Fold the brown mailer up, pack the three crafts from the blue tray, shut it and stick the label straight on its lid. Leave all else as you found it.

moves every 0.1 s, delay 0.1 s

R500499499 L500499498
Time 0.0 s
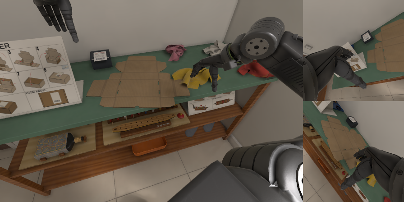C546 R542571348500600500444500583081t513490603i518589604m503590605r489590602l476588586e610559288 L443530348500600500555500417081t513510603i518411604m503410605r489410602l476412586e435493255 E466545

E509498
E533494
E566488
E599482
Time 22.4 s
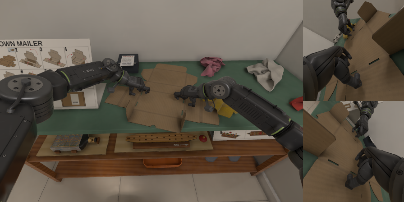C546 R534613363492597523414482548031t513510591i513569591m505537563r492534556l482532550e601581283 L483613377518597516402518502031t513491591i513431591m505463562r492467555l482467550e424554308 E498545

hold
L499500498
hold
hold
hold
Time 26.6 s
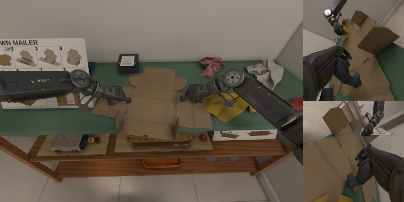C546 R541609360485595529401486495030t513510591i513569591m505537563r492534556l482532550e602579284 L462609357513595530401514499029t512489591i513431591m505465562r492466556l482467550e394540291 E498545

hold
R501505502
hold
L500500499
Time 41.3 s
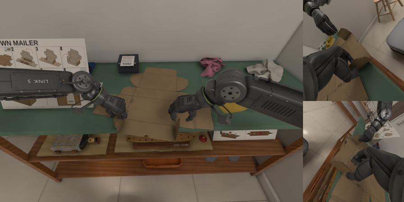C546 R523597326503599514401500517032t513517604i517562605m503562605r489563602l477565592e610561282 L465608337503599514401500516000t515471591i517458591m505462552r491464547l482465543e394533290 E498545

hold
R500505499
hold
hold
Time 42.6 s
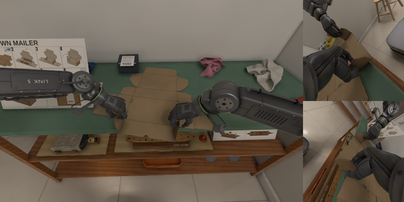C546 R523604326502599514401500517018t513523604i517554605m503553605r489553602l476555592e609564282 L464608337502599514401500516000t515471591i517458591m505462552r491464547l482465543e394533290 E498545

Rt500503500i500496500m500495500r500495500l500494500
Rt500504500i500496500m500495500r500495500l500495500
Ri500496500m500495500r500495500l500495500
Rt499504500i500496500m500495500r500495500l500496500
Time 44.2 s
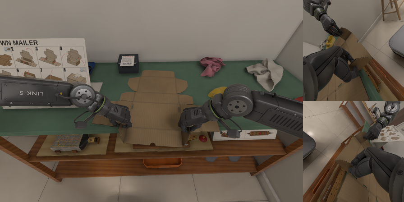C546 R529604320501599514400500506000t513531604i516542604m504542605r489541603l476540592e614563275 L470608326501599514400500505000t515471591i517459591m505461552r491464547l482465543e392531287 E498545

R504499497 Le498498498
hold
R501500499500499499500 L500500497
Rt501516494i501496499r501496498
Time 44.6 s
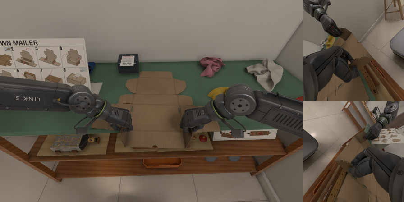C546 R530604319500599514400500503000t513531604i516542604m504542605r489541603l476540592e615562274 L471608322500599514400500502000t515471591i517459591m505461552r491464547l482465543e391530286 E498545

hold
hold
R500499499t500508498i499498499m500497499r500498499 L500499499t501495497i501504497
R500498499t500499500i499500500m500499500r499500500 L500498499t499500500i500501500e497504499
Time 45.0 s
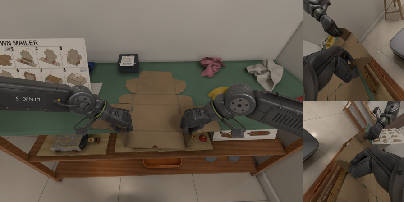C546 R531604319501599514400500502000t513531604i518543604m504542605r489541603l476540592e615562274 L471608322500599514400500502000t515471591i517459591m505461552r491464547l482465543e391530286 E498545

Ri499501500m500501500r500501500l500501500 Lt500501500i500499500e497506499
R500498499t500499500i500502500m500502500r500502500l500502500 L500498499t499502500i498499500
R500497499t500499500i500503500m500503500r500503500l500503500 L500498499t500502500i499498500
R500496499t500498500i500503500m500503500r500503500l500504500 L500497499t500503499i499497500
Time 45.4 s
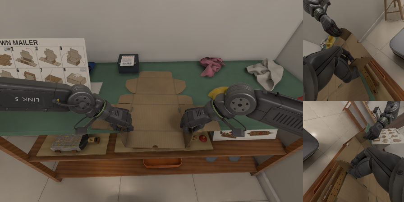C546 R531604319501599514400500502003t513528604i517544604m504544606r489542603l477542592e615562274 L472607322500599514400500502001t515473591i517457591m505462552r491464547l482465543e391531286 E498545

R500495499t500492500i500510501m500512500r500513500l500512500 L500495499t500507500i499488500m500501504r500501503l500502502
R499492499t500487500i500515501m500517500r500520500l500517500 L500491499t499512500i498483500m500502506l500501502
R499480500t500483500i500519501m500520500r500522500l500521500 L500480500t497515501i497481500m500502506r500501506l501502505
R500468504501500501500t500487500i501516500m500515500r501515499l500515500 L499468503501500499500t498512502i497484500m500500506r500501504l501501503
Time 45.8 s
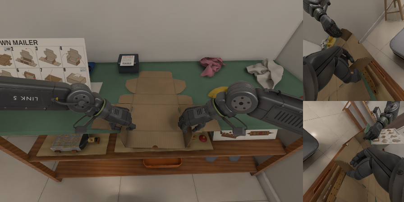C546 R531602319501599514400500502025t513519605i517556605m504557606r489558603l476556592e615562274 L472606322500599514400500502016t514482591i515444591m505463557r491465549l481466545e390530286 E498545

R505468522504500502500t500493500r501508499l501510499e499488506 L496466521504500498500t499507501m500500504r500500503
R511477543508499504500l501507500 L491472541507501496500t499502499r500500502l500500501
R515492563511499505500m499501500 L488484561510502494500t500500498l500500501
R518504574512499506500l500502500 L486496572512503493500t500499499m500500501r500500502l500500501
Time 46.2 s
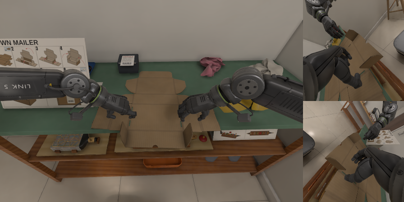C546 R532593328498598518400498502047t513510604i518569605m504569606r490569602l477570592e615558276 L470596330503598518400502502031t512491591i513431591m505464562r491466553l482467548e389529284 E498545

R518514574512499506500 L485507574512503493500l500500501
R519521570511499506500 L484515569511502494500l500500501
R518527561510499505500 L484523560509501495500r500501501l500500501
R518531552508499504500 L485529552507501496500
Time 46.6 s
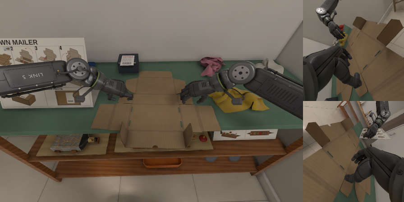C546 R538597351491595529400490499047t513510605i518569605m503569606r490569602l477571592e610562281 L466597353511595529401509506030t512490591i513431591m505464562r491466555l482467549e391539289 E498545

R517533544 L486532545506500497500l501500501
R514532537504500502500 L488531538504500497500
R510524525 L492522525503500498500
hold
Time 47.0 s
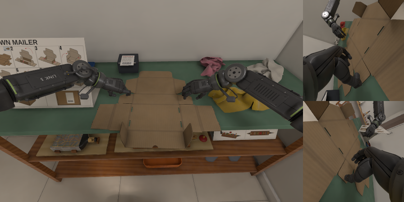C546 R543607365487593534401487498047t513510605i518569605m503569606r490569602l477571592e604568286 L462607368515593534401513508030t512490591i513431591m505464562r491467556l482467550e397550294 E498545

R502505504 L498505504
hold
hold
hold
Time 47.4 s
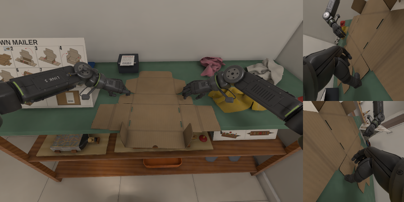C546 R544609368487593535401487498047t513510605i518569605m503569606r490569602l477571592e603570288 L461609370515593535401513508030t512490591i513431591m505464562r491467556l482467550e398553296 E498545

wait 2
R500499499t500498501i499503501m500496498r500499500 L500499498
Rt500492501i498510501m501482490r500487496l501494500
Rt500485500i496516500m501471474r501470481l503476495
Rt500483498i496516498m502475466r502467465l505463478
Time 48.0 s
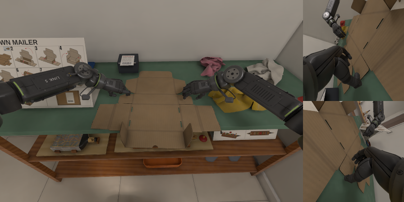C546 R544609368487593535401487498048t513507605i517573606m503563603r490566601l477570592e603570288 L461609370515593535401513508030t512490591i513431591m505464562r491467556l482467550e398553296 E498545

Rm501486468r502478462l505470461
Rm501495482l502485466
Rt500497499r500500488l500498482
Rm500500497l500502495
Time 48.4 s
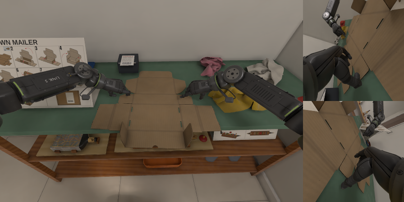C546 R544609368487593535401487498059t512491604i513588604m505537565r492533561l482531557e602570288 L461609370515593535401513508030t512490591i513431591m505464562r491467556l482467550e398553296 E498545

Rr500500498l501500498
Rm500500499r500500498l501500498
Rl500500498
hold
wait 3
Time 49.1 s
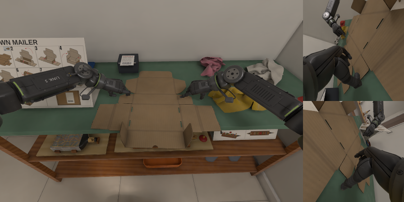C546 R544609368487593535401487498060t512489603i513588604m505536562r492534556l482533550e603570288 L461609370515593535401513508030t512490591i513431591m505464562r491467556l482467550e398553296 E498545

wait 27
R499501499t500508502i499497501 L500501499
R499503499t500511499i499492500 L500503499
R499505499t500514494i499488494e498499502 L501505499
R499506499t500512488i500488489 L501506499
R499506499t501509489i501490489 L501506499
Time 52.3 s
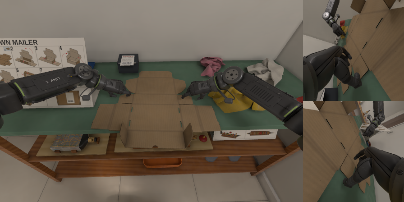C546 R544611368487593535401487498041t512503601i512576602m505536562r492534556l482533550e602571288 L461610370515593535401513508030t512490591i513431591m505464562r491467556l482467550e399554296 E498545

R499506499t500508499i501492498m500500499r500500499l500500499 L500506499
R499506499t500500498i500500498m500500501r500501500l501500500 L500506499
R499506500t500503498i500498499m500501500r500501500l501500500 L500506499
R499506499t501513495i502488495m500500498r500500498l500500499 L500507499
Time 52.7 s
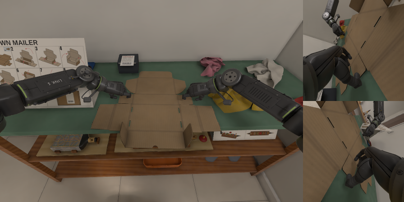C546 R543613368487593535401487498030t513510594i513569595m505536562r492534555l482533550e602571288 L462613370515593535401513508030t512490591i513431591m505464562r491467556l482467550e399555296 E498545

R499506499t500498499i500501498m500500499r500499500l499500500 L500507499
R499506499t500499499i500501499l499500500 L500506499
R498506499t500493499i499507499m500500502r500500501l500500501 L501506499
R498508499501500498500m500500501 L502507499500499502500
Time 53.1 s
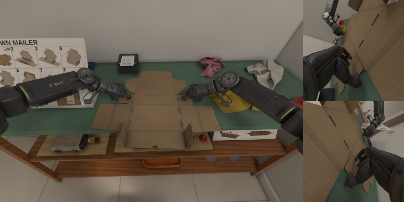C546 R543615368487593535401487498027t513512592i513567592m505537561r492533555l481533550e602572288 L462615370515593535401513508030t512490591i513431591m505464562r491467556l482467550e399556296 E498545

R497509499501501497500 L503508499500498503500
R496508500500501497500 L504508499
R495505500 L505506498501499502500
R494503500 L506503498
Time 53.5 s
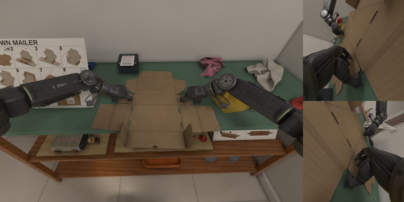C546 R542618368490593536401489499030t513510591i513569591m505537562r492534555l482533550e601573288 L463618370512593535401511506030t512490591i513431591m505464562r491467556l482467550e400556297 E498545

R493502499 L506502498
R494502499500499501500 L506501499500501499500
R495500499500498504500 L505500499500502496500t502500500
R496497499500497507500 L503496499499503493500
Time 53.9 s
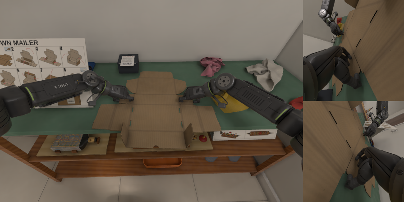C546 R541618369490593536401490499032t512509591i513569591m505537562r492534555l482533550e600573289 L464618371512593536401510506031t512491591i513431591m505464562r491467556l482467550e401556298 E498545

R497493499500496509500 L502493499499504491500
R497489499500497509500 L502489499499503491500t502498499
R496486498501498507500t500503499 L503486498500502493500t501497499
R495483498t499504499 L505483497t500496498
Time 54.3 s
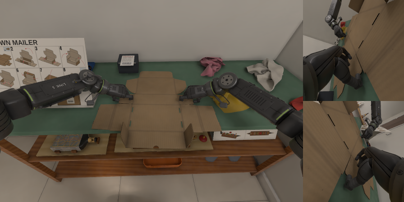C546 R540616368481592535402482496033t514507592i513569591m505537562r492534555l482533550e600574288 L464616370520592534402518509033t514493592i513431591m505464562r491467556l482467550e400559296 E498545

R492482498t499505499 L507482497
R489480499500499501500t499506498 L511481498500501499500t499495498
R485480499t499506498 L514480498500501499500t499494498
R482481499500498504500t499507497 L517481498500502496500
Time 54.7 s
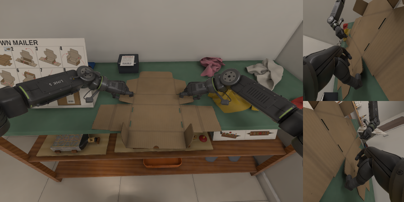C546 R539610368479591536402480495033t513507592i513569591m505537562r492534555l482533550e601573288 L466610370522591535403520510033t514493592i513431591m505464562r491467556l482467550e399557296 E498545

R480483499500497507500 L519483498500503493500t499493497
R479487499500496510500t500507498 L520487499499504490500t499494498
R478491500500495513500e491507505 L521491499499505487500t500495498
R477491501500496515500t501502499 L524491500499504485500t501498499
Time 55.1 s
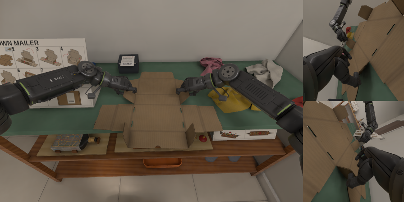C546 R533605368473590535404474492027t512513590i513569591m505537562r492534555l482533550e599572290 L471604370529590534404526513027t512487590i513431591m505464562r491467556l482467550e401556298 E498545

R473488499500497516500t501500500 L527489497500503484500t501503501
R468492498498502513500t501499500 L531492497498498487500t501504501
R466498501496508510500t500498500 L534499500496492490500t500504501
R466507505493516508500t500497500 L534507503493484492500
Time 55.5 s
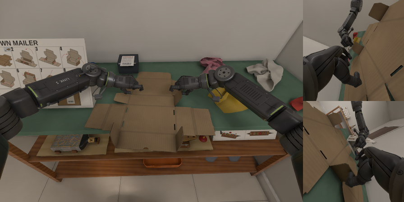C546 R524602368458584534409459491026t513514590i513569591m505537562r492534555l482533550e596576291 L480602369543585532410541514029t513489590i513431591m505464562r491467556l482467550e403561298 E498545

R467512506493521509500 L532512504492478491500
R472515505493524512500t500497500e498511496 L527515503493476488500
R478516504495524514500 L521516503494476486500
R485517503498522512500t500497500 L514517503497479488500
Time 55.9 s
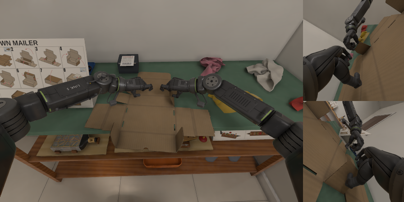C546 R514606370457583536415450514029t513511590i513569591m505537562r492534555l482533550e594579291 L490606371545583534414550490030t513490591i513431591m505464562r491467556l482467550e406564299 E498545

R490517502500517509500 L510517502499483492500
R494515501500512505500 L506514501500488495500
R496510500500507503500t500498500 L504510500500492497500
R498506500 L502506500
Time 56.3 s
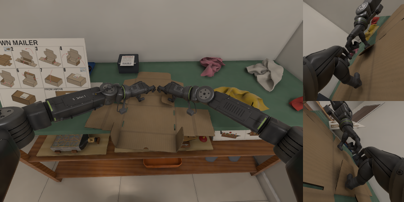C546 R511611371457579543424442530031t513510591i513569591m505537562r492534555l482533550e594581290 L494610372545579541422558474030t513490591i513431591m505464562r491467556l482467550e406570298 E498545

R499501499501501500500 L500502499500499500500
R502492498500496497500 L498492498500504503500
R506483497500492494500 L493482497500509506500
R513475496501486490500t500500499 L486475496502514511500
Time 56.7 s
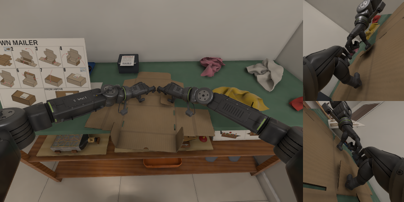C546 R511611371458580543423443530032t513509591i513569591m505537562r492534555l482533550e594581290 L494611372545580541422557474030t513490591i513431591m505464562r491467556l482467550e406570297 E498545

R520472495503483486500t500501500 L479472495504517515500
R528474494504481481500 L471475495505519519500
R534478492504481478500e509472505 L465478494504519522500
R539477488498482479500e509469505 L460478490498518521500
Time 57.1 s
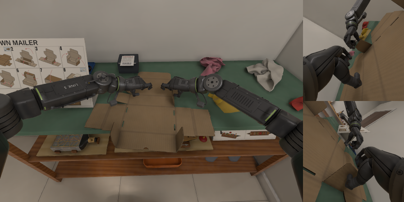C546 R518603370464585538411456514031t513509591i513569591m505537562r492534555l482533550e596576291 L487603371538585537411544491030t513490591i513431591m505464562r491467556l482467550e404560299 E498545

R542476481491483482500e510469502 L456476484491516518500
R552482472485487485500e516474493 L446482475486513515500
R562491464484491488500e524480482 L435491467485509513500
R571503458486495490500 L426503461486505511500
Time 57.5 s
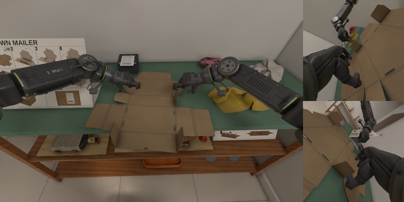C546 R532597363475594525403474500031t513509591i513569591m505537562r492534555l482533550e600567291 L472597365527593524404526505030t513490591i513431591m505464562r491467556l482467550e401548297 E498545

R574512456488498491500 L423512459488502510500
R570523458490500492500 L428523461490500508500
R561532463491500494500 L438532465492500507500
R543541473494500496500 L455542474
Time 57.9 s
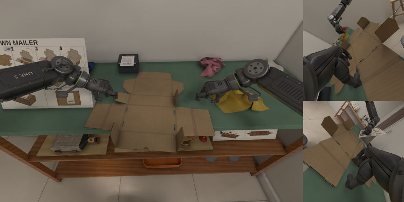C546 R555602350484598513401483501031t513509591i513569591m505537562r492534555l482533550e611563280 L449601353517598512402517504030t513490591i513431591m505464562r491467556l482467550e389546288 E498545

R527545483 L473545483496500503500
R513535491 L486535491
hold
R502507497
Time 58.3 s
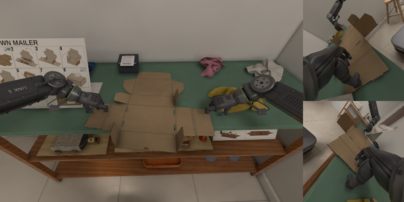C546 R564614345486599509401486501031t513509591i513569591m505537562r492534555l482533550e615566273 L439614348514599508401514503030t513490591i513431591m505464562r491467556l482467550e384550282 E498545

L500502498
hold
hold
R499483500e501492501 L500488499
